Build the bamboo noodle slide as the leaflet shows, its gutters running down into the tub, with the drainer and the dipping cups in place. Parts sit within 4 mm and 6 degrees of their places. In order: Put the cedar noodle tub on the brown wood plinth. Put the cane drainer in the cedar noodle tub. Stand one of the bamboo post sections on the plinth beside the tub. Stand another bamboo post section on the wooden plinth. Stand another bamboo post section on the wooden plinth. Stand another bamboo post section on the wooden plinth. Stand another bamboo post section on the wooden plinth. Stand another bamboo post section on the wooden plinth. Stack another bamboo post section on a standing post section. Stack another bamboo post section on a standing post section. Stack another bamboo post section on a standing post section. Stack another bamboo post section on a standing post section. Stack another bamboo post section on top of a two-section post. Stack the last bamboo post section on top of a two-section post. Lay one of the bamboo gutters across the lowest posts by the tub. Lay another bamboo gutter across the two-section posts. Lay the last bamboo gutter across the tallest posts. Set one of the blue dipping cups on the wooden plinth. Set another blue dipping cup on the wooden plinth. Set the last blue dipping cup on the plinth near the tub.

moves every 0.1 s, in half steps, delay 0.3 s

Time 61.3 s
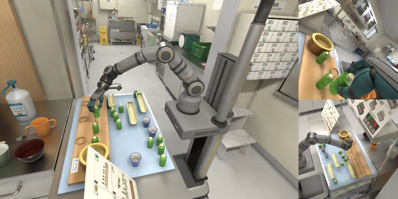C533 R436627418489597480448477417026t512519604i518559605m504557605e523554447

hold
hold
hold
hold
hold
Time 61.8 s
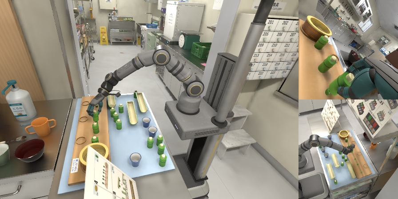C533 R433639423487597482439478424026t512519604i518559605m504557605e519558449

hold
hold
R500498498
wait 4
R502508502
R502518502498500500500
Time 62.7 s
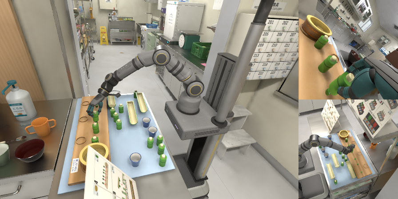C533 R433639422487598482439478424026t512519604i518559605m504557605e519558449

R502524502
R500524500
R500522500
R500520500
R500520500
R500516500
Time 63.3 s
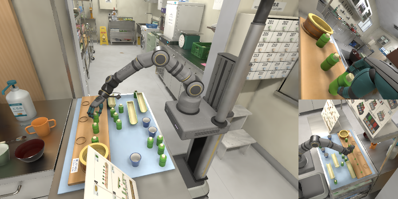C533 R433643422487597481439477424026t512519604i518559605m504557605e518560449

R500510502
R500504502t502514497m500497499
hold
hold
hold
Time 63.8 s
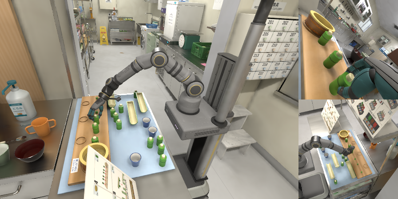C533 R433646422487597481439477424026t512519604i518559605m504557605e517561450

Rt501510498i499493499
Rt500503500i500498500m500499500
Rt500499500i500501500m500501500
R500500500t500499500i500501500m500501500
Rt500498500i500502500m500502500
Rt500498500i500502500m500502500
Rt500494500i500505500m500506500
Rt500493500i500506500m500508500
Rm500507500
hold
Ri499501500
hold
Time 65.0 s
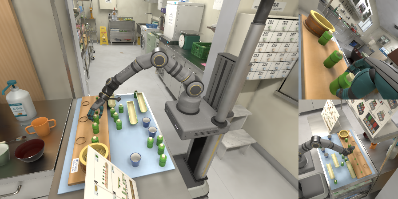C533 R433646422487597482439477424041t512512605i518566605m503566605e517561450

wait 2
R500478502t500499500i500502500m500501500
R504456500500498500500
R530442499500492500500i500501500
R562442497500484500500
R598460494498470502500
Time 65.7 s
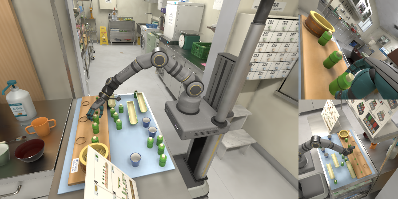C533 R433645422487597482439477424046t512510605i517569605m503569605e517561450

R622480491498462502500
R630498491496458502500
R626510491496458502500
R606518494496464500500
R582520493498470500500
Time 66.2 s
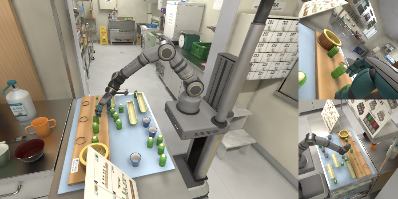C533 R448636421488597479452476416047t512510605i517569605m503569605e525552450

R550516496
hold
hold
hold
hold
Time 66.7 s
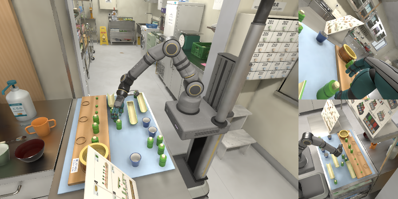C533 R465639420492597476470474408047t512510605i517569605m503569605e531547452

hold
R500512500
R500526500498500500500
R498538500
R498544500t500503500i500497500m500497500
R498544500t500505500i500495500m500495500
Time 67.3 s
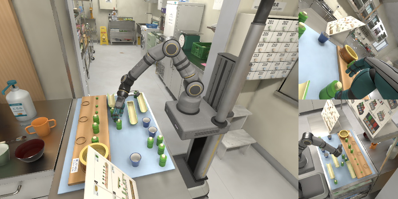C533 R466640420492597476471474408047t512510605i517569605m503569605e530547452

R500540500i500495500
R500530500t500505500i500495500m500495500
R500520500t500504500i500495500m500495500
Rt500504500i500495500m500495500
Rt500504500i500495500m500495500
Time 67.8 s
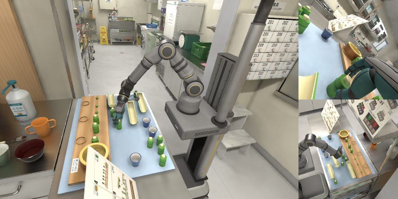C533 R466648420492596475471474408039t512514605i517565605m503565605e526551452

Rt500504500i500495500m500495500
Rt500499500i500499500m500495500
Rt500503499i500497499m500500499
Rt501509498i500494498m500499499
R500498500t501512497i500493498
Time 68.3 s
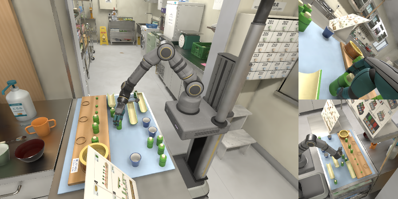C533 R466650420492596475471474408029t512517605i517559606m503558605e524552452

R500480500t501511498i500494499m500498500
R498458502
R488434509500506500500m500497499
R473420519502514500500i499492498
R446420536502524500500
